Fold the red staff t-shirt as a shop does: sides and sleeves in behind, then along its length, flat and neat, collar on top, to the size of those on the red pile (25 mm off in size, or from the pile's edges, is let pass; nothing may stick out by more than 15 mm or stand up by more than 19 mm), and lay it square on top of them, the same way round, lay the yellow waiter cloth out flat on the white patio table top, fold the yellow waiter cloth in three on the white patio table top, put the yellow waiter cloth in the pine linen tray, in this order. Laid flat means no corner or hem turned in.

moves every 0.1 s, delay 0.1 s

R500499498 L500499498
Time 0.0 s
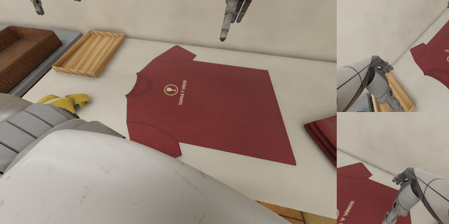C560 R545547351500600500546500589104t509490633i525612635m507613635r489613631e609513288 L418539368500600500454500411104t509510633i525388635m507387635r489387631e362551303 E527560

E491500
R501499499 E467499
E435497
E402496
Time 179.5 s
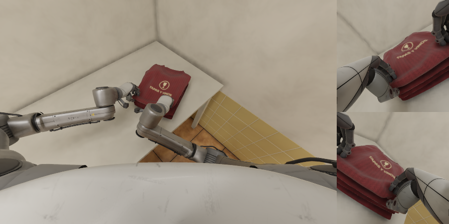C561 R496649340508598517539481590032t515527634i525576635m506574635r489570631e551641266 L451649359507598517462518410031t515473634i525425635m506425635r489430631e364588281 E500560

R500500498495498502500i500499500 L501499497496500502500i500501500m500501500e500489510
R499500495495498502500t500501500i500497501 L500499495496500502500t500499500
R499500494496498502500 L499499494496500502500i500501500
R499500493496497502500 L498500493496500502500
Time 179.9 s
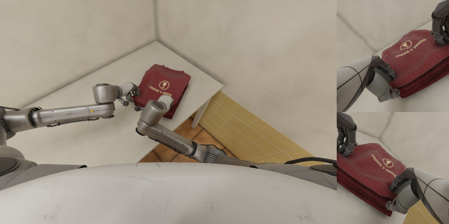C561 R495649338504599511536488592031t515528634i524575636m506574635r489574631e550641266 L450649357504599511461512409030t515473634i525426635m506426635r489426632e364584284 E500560

R498500492496496501500 L498500493496500502500
R497499491497495501500 L498499491496500502500
R497499490497494501500i501499500 L497499490497500501500
R497500490497493501500 L496499490498500501500m501501501
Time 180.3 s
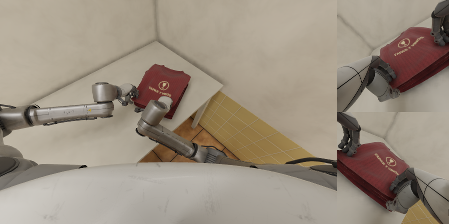C561 R494649334502600506529494595030t515528634i525574636m506574635r489574631e550641264 L449649354502600506461506408030t515472634i525426635m506426635r489425632e363582284 E500560

R497499490498493501500 L497500490497500501500
R498499490498493501500 L498499490497500501500
R500497491498492501500e508500502 L498497492498500501500
R504493492498490500500 L497493494498500501500
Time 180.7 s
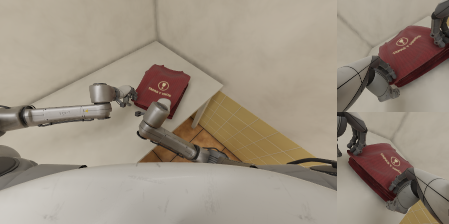C561 R493649330501600503518497598030t515528634i525574636m506574635r489574631e553642264 L447649350501600502461503408030t515472634i525426635m507427636r489425632e361580283 E500560

R507489492497489500500 L498489496498500501500
R513485493498489500500 L496484500
R518481494499489500500 L494480505499500501500
R524479496500489500500 L491479511
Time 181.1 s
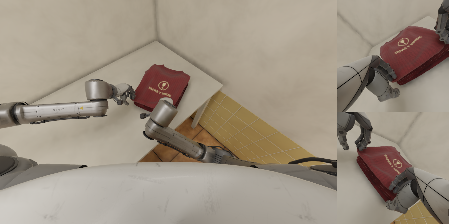C561 R497643327501600500501500600030t515528634i525574636m506574635r489574631e559642265 L445643350500600500461500408029t515472634i525426635m507427636r489425632e360574284 E500560

R530479498500490500500 L487478516m499499499
R534480498499492500500e527496506 L483479520
R536481498499493500500e528496505 L479480523
R536483498500494500500e525497501 L477483523
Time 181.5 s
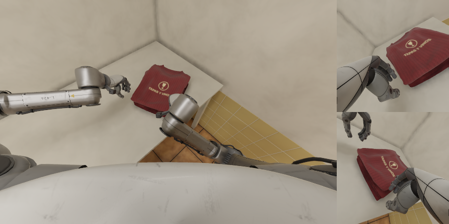C561 R511634327500600500488500599030t515528634i525574636m506574635r489574631e571641267 L437634359499600500461500408030t515472634i525426635m506426635r489425632e357564285 E500560

R534486498500495500500e518500495 L476485522
R529489498500496500500 L478488520
R523492498500496500500 L482491516
R517495499500496499500 L488494511
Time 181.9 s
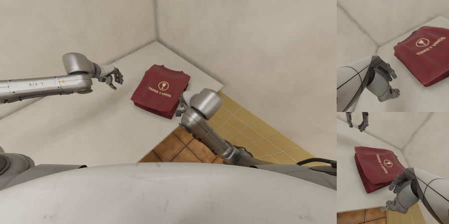C561 R524629326500600500481500598030t515528634i525574636m506574635r489574631e579640265 L427629368500600500461500408030t515472634i525426635m506426635r489425632e356557284 E500560

R511497499e504500497 L493496506
R507498498500499500500e499501497 L497497503
Re499501499
hold
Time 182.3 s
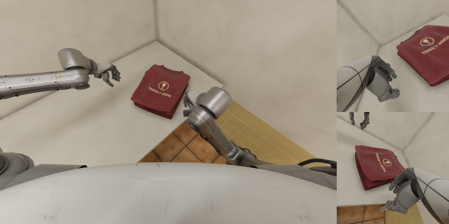C561 R527628326500600500478500598030t515528634i525574636m506574635r489574631e580640263 L425628370500600500461500408030t515472634i525426635m506426635r489425632e356555284 E500560

hold
hold
L502499502t500501500i500499500
L504499506t499504500i500496500m500496500r500496500
L507500513500499500500t499505500i500495500m500495500r500495500
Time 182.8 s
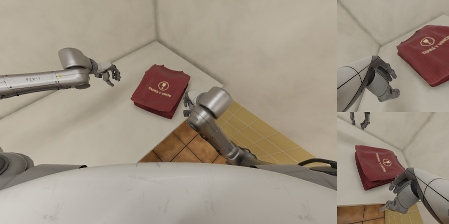C561 R527628326500600500478500598030t515528634i525574636m506574635r489574631e580640264 L426628372500600500461500408032t515474634i525425635m506425635r489425632e357556286 E500560

L510501520500498500500
L512502526501498500500e515507524
L513504528501498500500e517509525
L514505528501497500500
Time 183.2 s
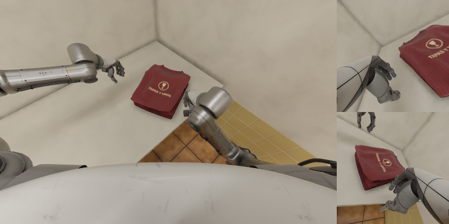C561 R527628326500600500478500598030t515528634i525574636m506574635r489574631e580640264 L430630383500600500463500407040t514477634i525421635m506421635r489421632e363559295 E500560

L515506528501497500500
L515507528501497500500
L515509528501497500500
L515510527501497500500
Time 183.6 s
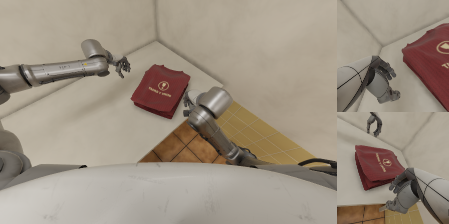C561 R527628326500600500478500598030t515528634i525574636m506574635r489574631e579640264 L437634395501600500468500405040t514477634i525421635m506421635r489421632e372565305 E500560

L516510527501497500500
L515512526501496501500
L514514525501496501500
L514516524501496500500
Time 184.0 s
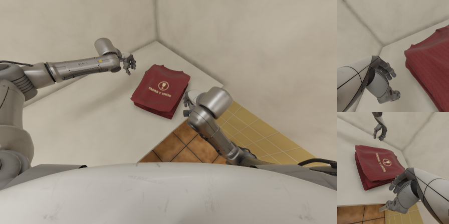C561 R526628326500600500478500598030t515528634i525574636m506574635r489574631e579640263 L443640407500600499473500404040t514477634i525421635m506421635r489421632e383571313 E500560

L515518522501497500500e529513517
L515520519501498501500
L516521515501498501500
L514517508
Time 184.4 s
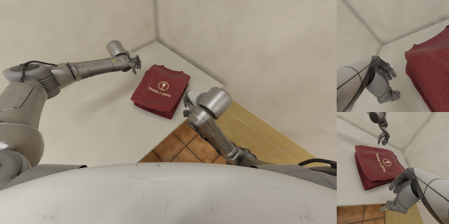C561 R526629326500600500478500598030t515528634i525574636m506574635r489574631e579640263 L449649416500600499476499403040t514477634i525421635m506421635r489421632e395577320 E500560

L511511501
R500499499 L510506496
L510501494
L511499494
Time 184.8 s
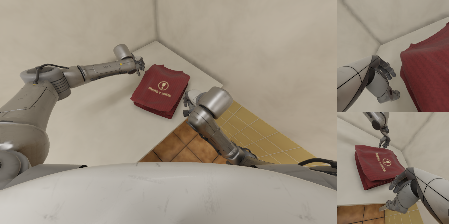C561 R526629326500600500478500598030t515528634i525574636m506574635r489574631e579640263 L454652416500600500477500403040t514477634i525421635m506421635r489421632e398580320 E500560

L511499495
L511499494
L511499494
L510499495
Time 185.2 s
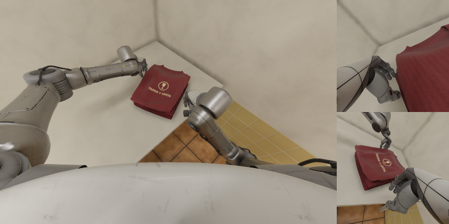C561 R526629326500600500478500598030t515528634i525574636m506574635r489574631e579640263 L458652414500600500477500403040t514477634i525421635m506421635r489421632e399582320 E500560

L510499495
L509498495
L508499495
L507499496
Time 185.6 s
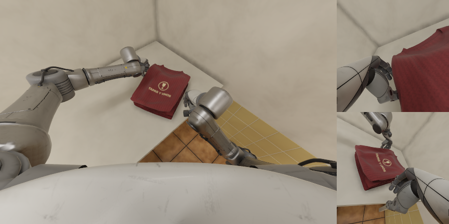C561 R526629326500600500478500598030t515528634i525574636m506574635r489574631e579640263 L462652412500600500477500403040t514477634i525421635m506421635r489421632e400582320 E500560

L505499497
hold
hold
L501499499
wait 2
Li501500500
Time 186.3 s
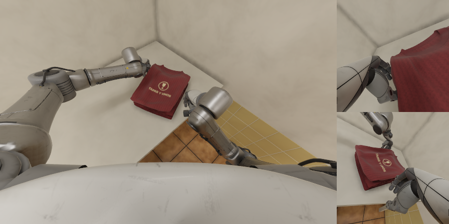C561 R526629326500600500478500598030t515528634i525574636m506574635r489574631e579640263 L463652412500600500477500403040t514477634i525421635m506421635r489421632e401583321 E500560

L500499499t500500499
L495499501
L490498503
L481497504e494493500
L475494504501500499500i499501500r500501500e488490498
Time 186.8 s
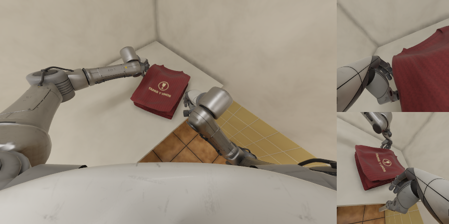C561 R526629326500600500478500598030t515528634i525574636m506574635r489574631e579640263 L459652413500600500477500403040t514477633i525421635m506421635r489421632e398581320 E500560

L474487499501501499500t500496500i499503500m500501500r500505500
L477481493501501500500t500500501i499500500r500500499
L480478489502501500500i500499500r500499500
L482478485502502499500
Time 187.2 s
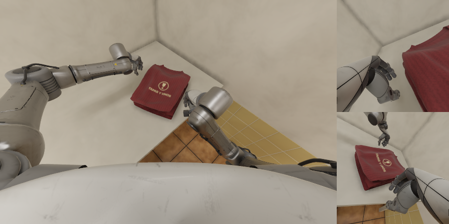C561 R526628326500600500478500598030t515528634i525574636m506574635r489574631e579640263 L448645412501600502475502403038t514477634i524422635m506422635r489422631e389576316 E500560

L483479482502503499500
L484481481m500499500
L487483482501502499500
L491485484502503499500
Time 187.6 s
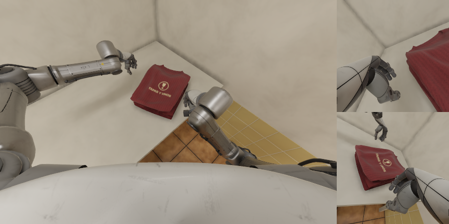C561 R526628326500600500478500598030t515528634i525574636m506574635r489574631e579640263 L441636404502600505472506404040t514477634i525422635m506421635r489421632e378571309 E500560

L494489487
L496494491
L499497496500500500500
hold
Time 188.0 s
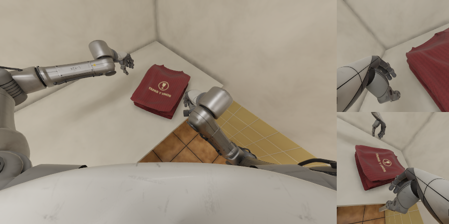C561 R526628326500600500478500598030t515528634i525574636m506574635r489574631e579640264 L439634401502600507470507405040t514477634i525422635m506421635r489421632e374569306 E500560

hold
L502500501t500501500i500498500m500499500r500498500
L504502504499500500500t499505500i500495500m500495501r500495500
L508505509498500501500t499507499i500493500m500494500r500493500
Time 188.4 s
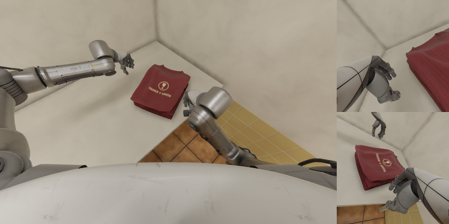C561 R526628326500600500478500598030t515528634i525574636m506574635r489574631e580640264 L440634402503600506470507405043t514479634i525420635m506419635r489419632e375570307 E500560

L511509514t499505500
L514512516498500501500
L515514517498499501500t500501500
L516516516498499501500
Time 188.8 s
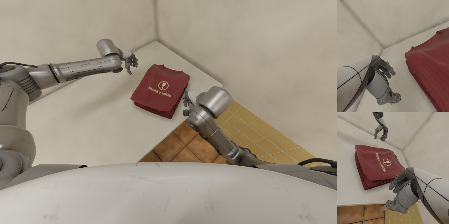C561 R526628326500600500478500598030t515528634i525574636m506574635r489574631e579640263 L445640409501600502471503404053t513484634i525414635m506415635r489414632e384573314 E500560

L517517515499499501500
L518518512499499501500e527510515
L517519509499498501500e526510512
L513515506
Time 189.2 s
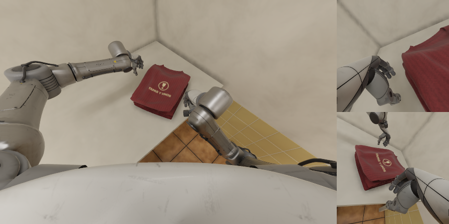C561 R526629326500600500478500598030t515528634i525574636m506574635r489574631e579640263 L452648415500600499472500404053t513484634i525414635m506415635r489414632e395577320 E500560

L510510503
L510505498
L512502495
L514500494
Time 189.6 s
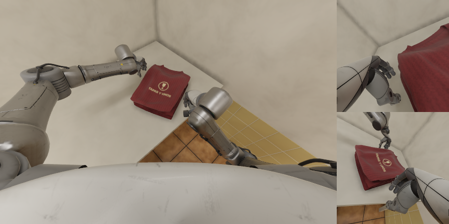C561 R526629326500600500478500598030t515528634i525574636m506574635r489574631e580640263 L457652415500600500473500404053t513484634i525414635m506415635r489414632e399580321 E500560

L514499493
L512499493
L512499494
L512498495
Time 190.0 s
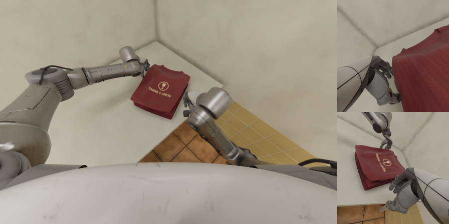C561 R526629326500600500478500598030t515528634i525574636m506574635r489574631e579640263 L462652413500600500473500404053t513484634i525414635m506415635r489414632e400582321 E500560

L511499494
L510499494
L510499495
L509500495i501501500
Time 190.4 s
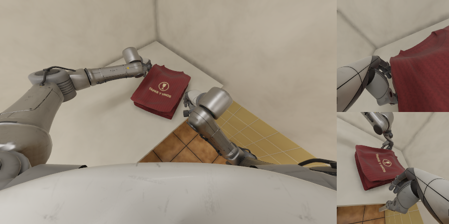C561 R526629326500600500478500598030t515528634i525574636m506574635r489574631e580640263 L466652411500600500473500404054t513484634i524413635m506415635r489414632e401583321 E500560

L508500495
L506500496
Li501502500
L502500498
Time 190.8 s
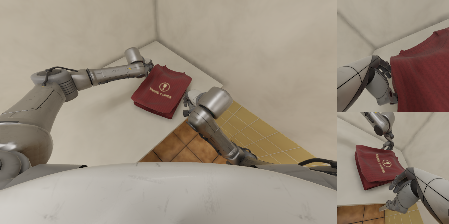C561 R526629326500600500478500598030t515528634i525574636m506574635r489574631e580640263 L468652410500600500473500404054t513484634i525413635m506415635r489414632e402583321 E500560

hold
L499500499i501503500
L496500501
L490500503
L484500506e497494502
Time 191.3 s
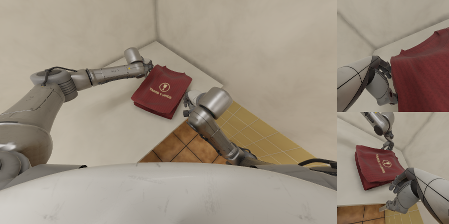C561 R526629326500600500478500598030t515528634i525574636m506574635r489574631e579640263 L466652411500600500473500404052t513484634i525416635m506415635r489414632e401583321 E500560

L481499507i500499500
L480497507
L480495505i499499500
L481490503
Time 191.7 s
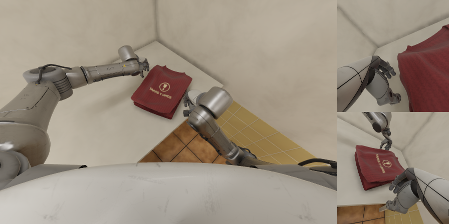C561 R526628326500600500478500598030t515528634i525574636m506574635r489574631e579640263 L458651414500600500473500404053t513484634i525415635m506415635r489414632e398580321 E500560

L483483498502500500500
L484477492504500499500
L486474487504500499500
L488473484504501499500
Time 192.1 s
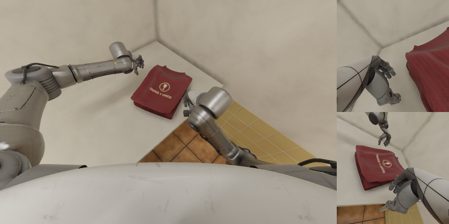C561 R526628326500600500478500598030t515528634i525574636m506574635r489574631e579640263 L450642412501600505473505404053t513484634i525415635m506415635r489414632e389576316 E500560

L491476484503503499500
L494482486502503499500
L498490491e492492496
hold
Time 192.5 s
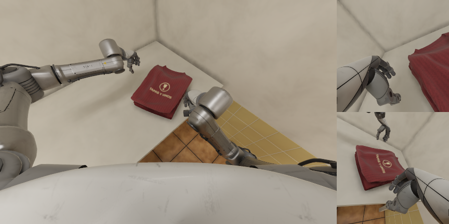C561 R526628326500600500478500598030t515528634i525574636m506574635r489574631e580640264 L448635407502600509470509405053t513484634i525415635m506415635r489414632e381572312 E500560

hold
hold
Li500499500
Lt501492501i501488500m500495501r500499500
